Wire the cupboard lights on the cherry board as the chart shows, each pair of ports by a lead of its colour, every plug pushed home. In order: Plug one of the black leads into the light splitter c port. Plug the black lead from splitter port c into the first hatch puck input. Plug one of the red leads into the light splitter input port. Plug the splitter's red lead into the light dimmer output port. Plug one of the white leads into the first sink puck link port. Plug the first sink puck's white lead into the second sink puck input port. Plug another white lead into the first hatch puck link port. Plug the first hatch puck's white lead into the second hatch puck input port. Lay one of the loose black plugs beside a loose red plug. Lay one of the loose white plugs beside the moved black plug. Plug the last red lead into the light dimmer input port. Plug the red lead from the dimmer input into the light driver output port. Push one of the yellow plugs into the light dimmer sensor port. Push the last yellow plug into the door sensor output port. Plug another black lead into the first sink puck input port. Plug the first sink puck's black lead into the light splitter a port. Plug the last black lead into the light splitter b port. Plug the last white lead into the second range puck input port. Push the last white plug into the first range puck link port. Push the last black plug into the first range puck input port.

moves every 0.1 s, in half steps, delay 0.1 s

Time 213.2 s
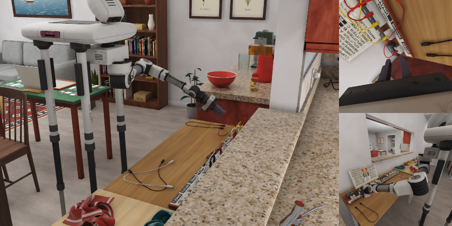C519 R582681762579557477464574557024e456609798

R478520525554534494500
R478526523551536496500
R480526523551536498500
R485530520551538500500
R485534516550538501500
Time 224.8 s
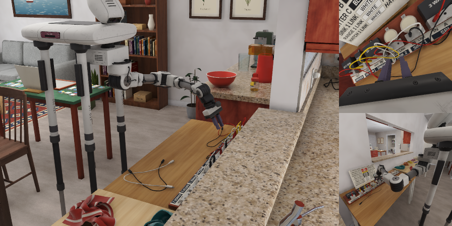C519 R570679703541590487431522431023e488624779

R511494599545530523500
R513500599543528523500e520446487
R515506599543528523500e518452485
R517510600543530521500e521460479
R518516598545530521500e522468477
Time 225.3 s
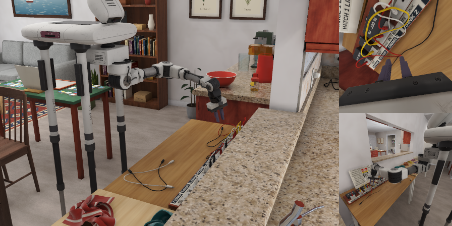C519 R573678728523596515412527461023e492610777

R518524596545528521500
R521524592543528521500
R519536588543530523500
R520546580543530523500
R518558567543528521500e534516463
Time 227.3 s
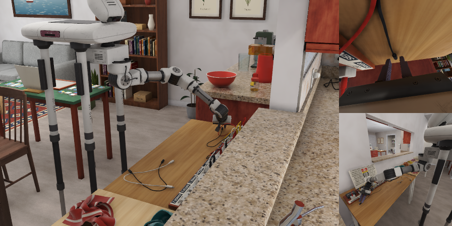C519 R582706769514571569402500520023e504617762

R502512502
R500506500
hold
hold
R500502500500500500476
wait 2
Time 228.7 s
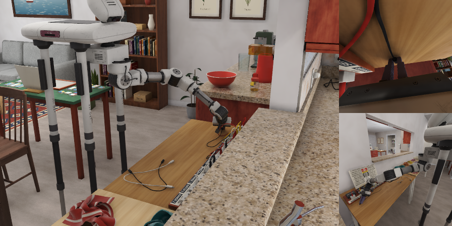C519 R582708770514571569402500520011e504619762

R496456487489492494500
R492442471479486489500e486458524
R487428441468478485500
R479422408462474482500
R475426387459470480500
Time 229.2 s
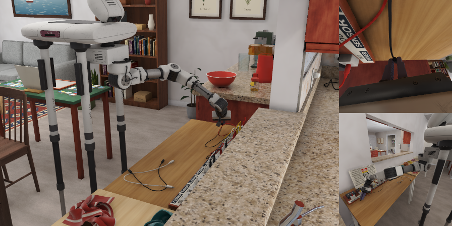C519 R581697764514578561401509511010e501611767

R470440374459470480500
R471452368457470479500
R470462362456472481500
R470468360456472481500e500506502
R471474358459470480500e505508495
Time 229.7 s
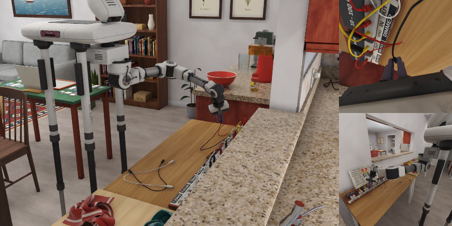C519 R573682733517593533405525480010e497610772

R473480358459470480500e505518495
R473486356457472479500e505538493
R475492357457472479500e510544485
R477496355457470479500
R477506355457472479500
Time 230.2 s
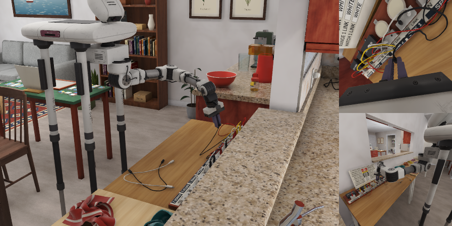C519 R566677697529596504419527447010e498615770

R481510358457472479500
R482524362459472478500e517574454
R487534369459470478500e512584449
R494546394459472478500e496592457
R501550423459472480500e480596469
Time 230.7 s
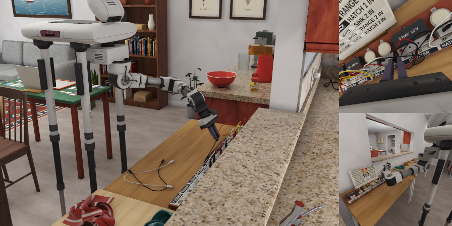C519 R561681662548585480440515421010e503633759

R505542456468478483500
R506532477477486489500
R505520493489494494500
R504512499
hold
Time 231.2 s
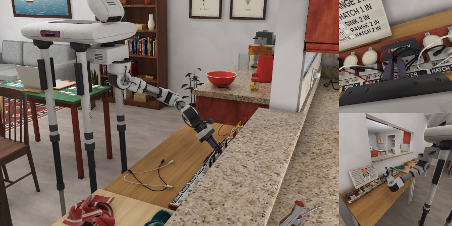C519 R561690650561573469455500411010e498651754

R500504502
R500502502
hold
hold
R500506500498500498500
R498510502497500495500
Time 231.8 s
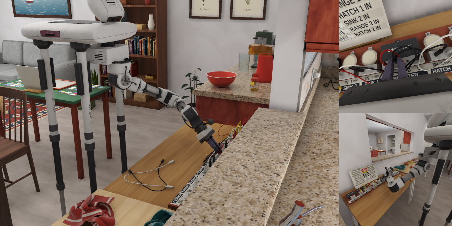C519 R561691650561573469455500411010e498651754

R498514502499500496500
R498512500
R500512500
R500512500
R502514502
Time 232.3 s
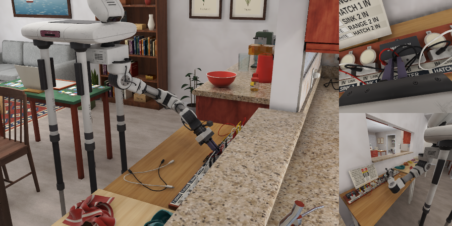C519 R561694650563571468455500411010e496653755

R500518502
R500522502
R500526500
R502526500
R502524500
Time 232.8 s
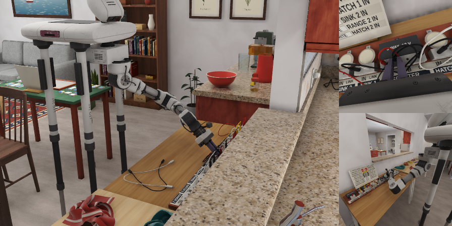C519 R561695650564569467455500411011e494655755

hold
hold
R500508502
R500498502e508488499
R500496502e508488499
Re504492501
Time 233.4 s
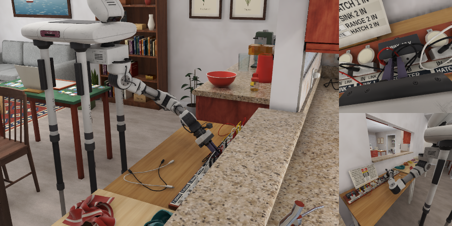C519 R561696650564570468455500411010e495655755

hold
hold
hold
R500500500
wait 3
R500500500500500500513
hold
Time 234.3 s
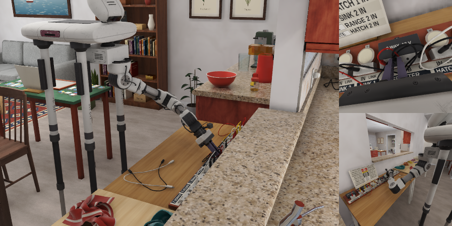C519 R561696650563571468455500411010e495654754

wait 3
R500500500
hold
hold
R493486503
R485472504
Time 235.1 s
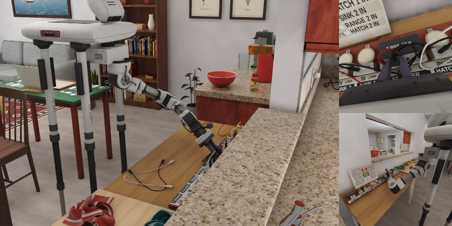C519 R561696650563571468455500411023e495654754

R467458503505502507500
R448452498514506514500
R423446488523510522500e545442483
R402448479528512528500e556438464
R387454469531514533500e560444440
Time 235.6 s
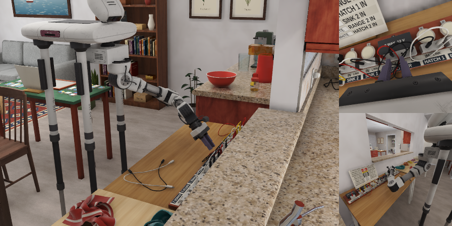C519 R551686650556578472452504412023e499647755

R382464462533514535500e558456422
R381472458533514535500e554464407
R379480456533514535500e554452399
R380486454533514535500e553424393
R380492452533514533500e548402384
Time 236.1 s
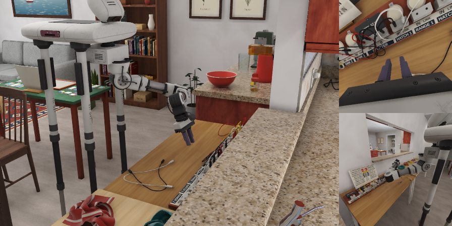C519 R525678643532594489441511420023e513635736

R380496450533514533500e537400378
R380500450531514535500e519426371
R380506450531514535500e505454371
R382512448531514535500e493476370
R384520448531514535500e481508370
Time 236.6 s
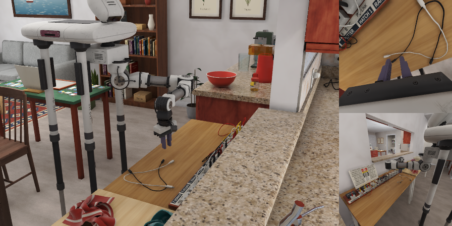C519 R495676631504599515428513432023e520616705

R388528449531512535500e471514370
R394540452531512535500e462522377
R404550455531514533500e453536384
R422558466531514533500e449558405
R445560478530514531500e451554424
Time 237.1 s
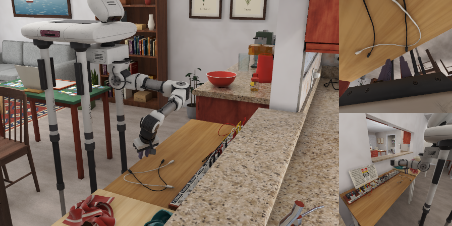C519 R464685618478586546416507446023e511619674

R469550489522510526500e463530448
R486536496515506518500e475512464
R498520500e489506482
R500510500e497506495
hold
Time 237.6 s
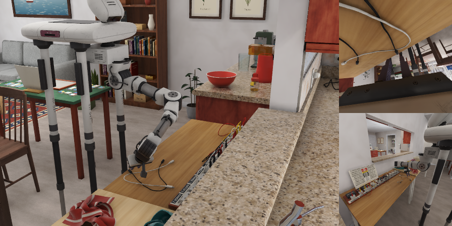C519 R456696616467570563411500454023e502627661

hold
hold
R492510511
R484522528500498500500
R470542550500496500500
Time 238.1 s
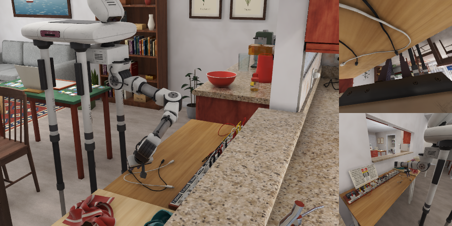C519 R455697617467571562412500453023e503628661

R462552563500494500500
R468546552
R481532530500496500500
R494520511
R497514506
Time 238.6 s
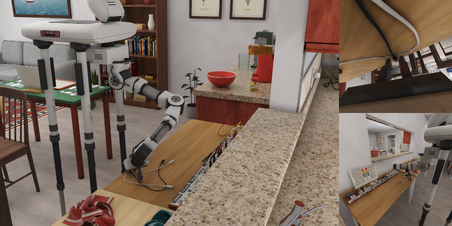C519 R449707628465571561413500450023e506635669

hold
hold
R500506500500500500476
hold
hold
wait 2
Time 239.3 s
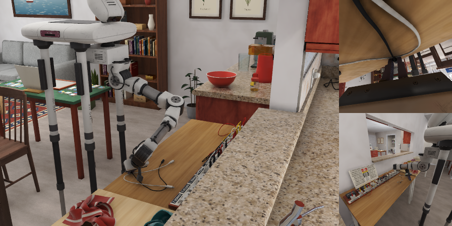C519 R449708628465571561413500450011e505636669

hold
hold
hold
R505498509e507490507
R511492520498500498500e513486518
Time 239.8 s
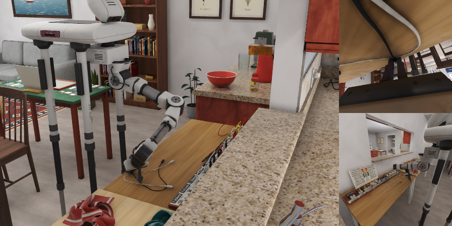C519 R449708628464571561413500450010e505636669

R521478534491496491500e530468543
R534466542483492481500
R557454553476488474500
R574446560474488470500
R588442558474488470500
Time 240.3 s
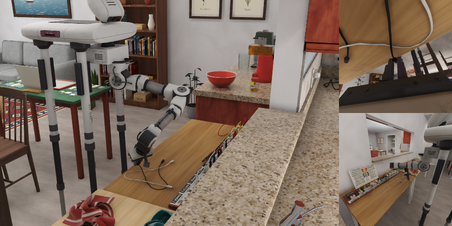C519 R458700638472583549417505444010e514626682

R598444549472488470500e525412617
R607448538472488470500
R613452531473488468500
R618458524473486468500
R623462518473486468500
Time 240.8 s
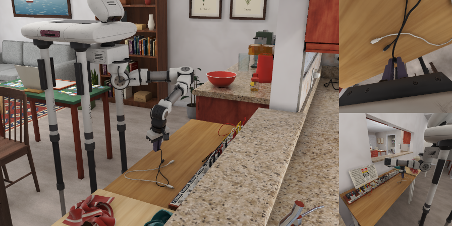C519 R484687648493597524426511434010e520606712

R626466511472488470500e482458592
R627470505473488468500e480466578
R630476499473488468500e480480566
R632482496471488467500e481494558
R633492492471488467500e485506548
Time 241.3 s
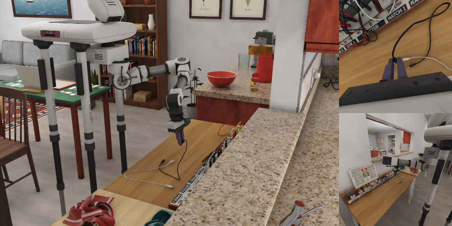C519 R516680650518598500437511423010e516597734

R631500487471486467500e490524541
R630514483471486467500e494540525
R624528480471488467500e497550518
R602542479471488467500
R576548481472488470500
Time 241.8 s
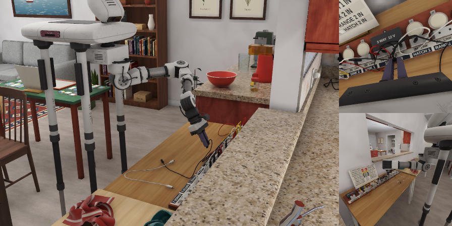C519 R546681646542589481448507415010e514604743

R545544484476490474500
R524534489483492481500
R509522495489496490500
R502512498497498495500
R500506500
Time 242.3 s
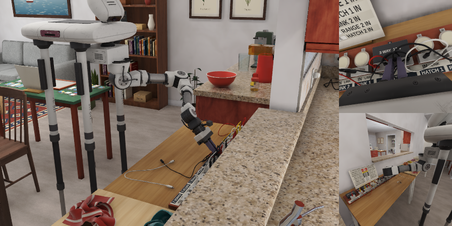C519 R558690643560574470455500411010e513619746

hold
R500502498
hold
hold
hold
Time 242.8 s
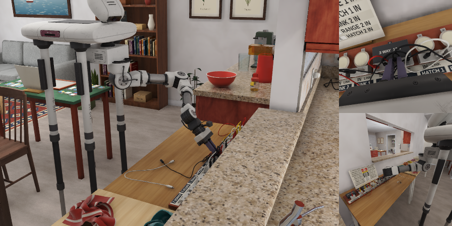C519 R558691643560574470455500410010e513620746

R498506500498500500500
R498512500e500502500
R498514500e500504498
R500512500
R500512500
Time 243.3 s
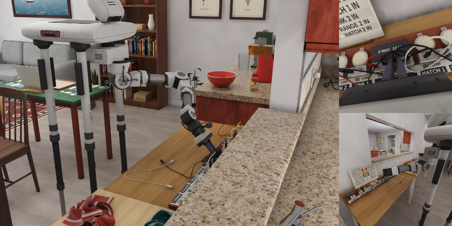C519 R557693642560574470455500410010e513621746

R500512500
R500514500
R500516500
R500520500
R500524500
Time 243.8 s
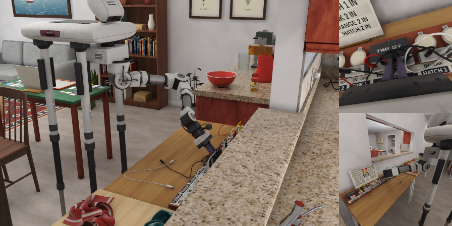C519 R557695643561573469455500410010e512623746

R500524500
R500526500
hold
hold
R500508500
R500498500
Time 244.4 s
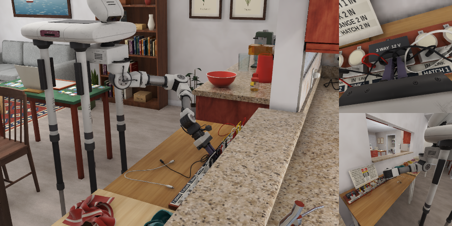C519 R557696642561573469455500410010e512625745

R500496500
hold
hold
R498496500500498498514
Re502494498
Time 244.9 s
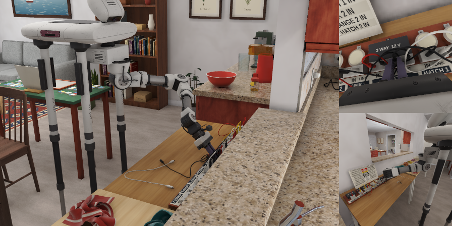C519 R557696642560574470455500410010e512624745

R498496500500500500500
hold
hold
hold
hold
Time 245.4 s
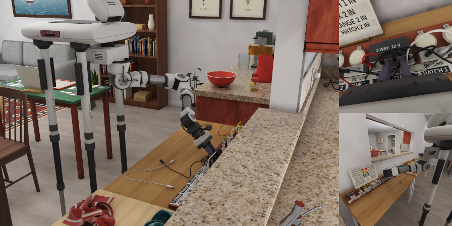C519 R557696642560574470456500410024e512623745

hold
R496490501
R488476502
R478462501505508497500
R470454498511516492500
R463454490522530487500e510436489
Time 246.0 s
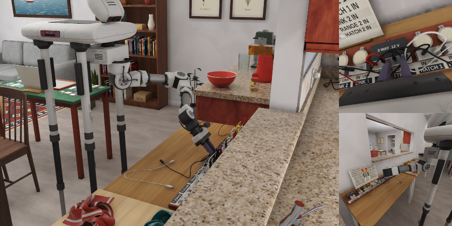C519 R554690643561574470453502412024e512621746

R460458484531540482500e515420478
R457464479537548481500e515414470
R455468477537548479500e512424463
R456472473537548479500e510428457
R454478469535548481500e507434451
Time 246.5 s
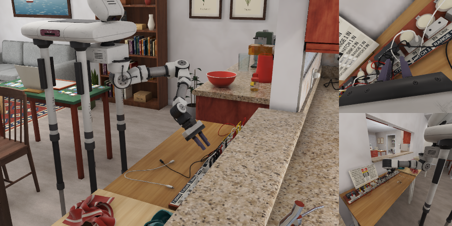C519 R544681639561572467428534439024e515603741

R455478465535548481500e505432440
R453484465536546479500
R453486463536546479500
R453490463537548481500e504474448
R453492461537548481500e505486454
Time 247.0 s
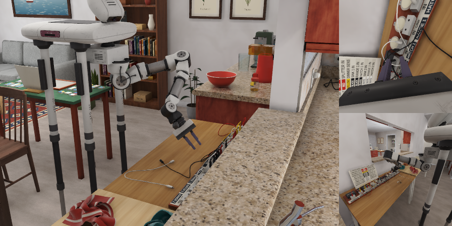C519 R532676630560572464421560487024e516587726

R453496461536548479500e507502456
R453498461536548479500e503496450
R454500459536548479500e505504452
R456502459536546479500e501494441
R456506459535546481500e500500443
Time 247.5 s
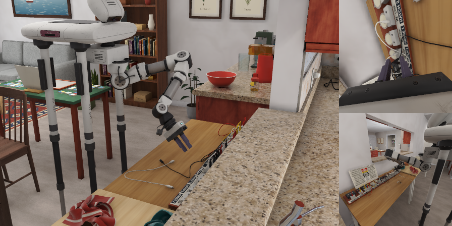C519 R520675620558572462439569538024e517586714

R456508459537548481500e499504441
R456510459537548481500e495500437
R458512459536548479500e497508441
R458516459536548479500e493506438
R457520461536548479500e489500436
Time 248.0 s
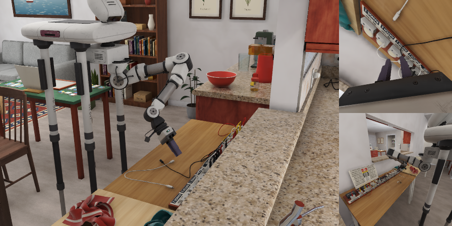C519 R510677611556574462471560575024e516586699

R461522462536548479500e491510440
R461526462536548479500e489514440
R463532464537546481500
R467536465536546479500e483512437
R470540469535548481500e487524450
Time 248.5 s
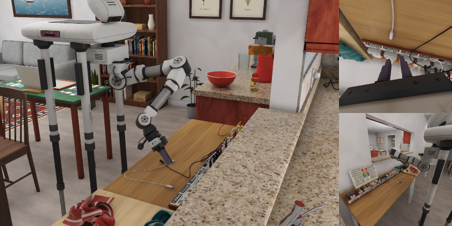C519 R499685601553576463521531593024e513588683

R475548476535546481500e487526452
R481550481531540482500e481516449
R486546488522530487500
R493536495515520492500
R498520498507510497500
